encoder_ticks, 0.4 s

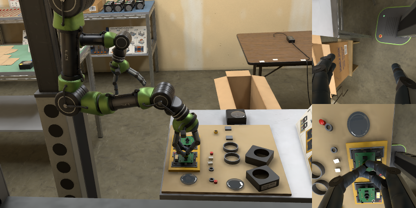R joints 8 -16 118 7 -61 168, 426 -261 993, 2 -1 -100, -100 -4 -2, 0, tips 0 -4 143, 12 12 146, -12 -2 142. L joints 0 -57 145 0 -108 0, 134 220 1031, 34 0 -94, -94 0 -34, 126, tips 0 75 145, 12 -74 147, -12 -74 147. Torso joints 811. Base. Camera 490 -1396 1762, -13 88 -45, 99 11 -6
2142,1866,3387,2127,1349,3963,0,0,-4,143,12,12,146,-12,-2,142,2051,1402,3693,2048,818,2043,126,0,75,145,12,-74,147,-12,-74,147,811,0,0,2048

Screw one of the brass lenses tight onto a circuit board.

2140,1863,3383,2119,1355,3980,1,0,22,126,12,-15,133,-12,-15,134,2051,1403,3694,2048,815,2043,126,0,75,145,12,-74,147,-12,-74,147,810,0,0,2048
